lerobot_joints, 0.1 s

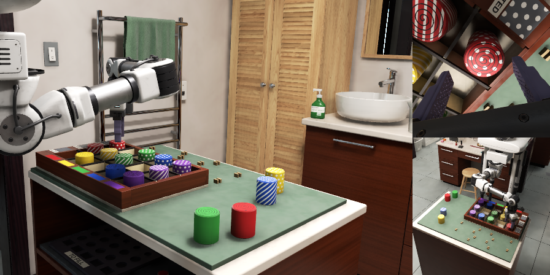R joints 9 103 -91 87 103 -89 118, 702 325 103, 0 0 -100, 65 76 0, 76. Torso joints 622. Base. Camera -63 -834 405, 70 69 -22, 71 -71 3
{"j1.pos": 9.0, "j2.pos": 102.9, "j3.pos": -91.2, "j4.pos": 87.0, "j5.pos": 102.9, "j6.pos": -89.4, "j7.pos": 118.0, "grip.pos": 69, "t1.pos": 621.6, "forward.pos": 0.0, "left.pos": 0.0, "turn_left.pos": 0.0}

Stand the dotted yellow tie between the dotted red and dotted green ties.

{"j1.pos": 15.7, "j2.pos": 104.8, "j3.pos": -89.8, "j4.pos": 89.5, "j5.pos": 104.8, "j6.pos": -90.3, "j7.pos": 114.1, "grip.pos": 70, "t1.pos": 620.0, "forward.pos": -0.2, "left.pos": -0.2, "turn_left.pos": 0.0}
